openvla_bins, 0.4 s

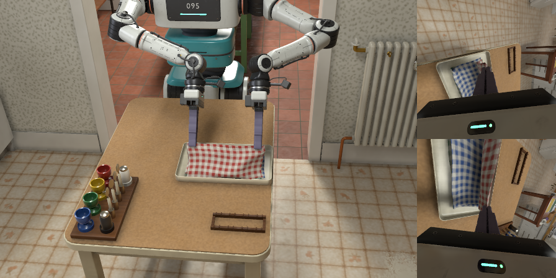R -51 13 1577, -4 100 -2, -13 -2 -99, 2. L 157 20 1549, -4 100 -1, -13 -2 -99, 2. Base. Camera 1017, -5 -82 -58

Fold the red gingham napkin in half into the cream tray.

131 130 147 122 128 129 0 131 130 148 121 128 130 0 128 128 128
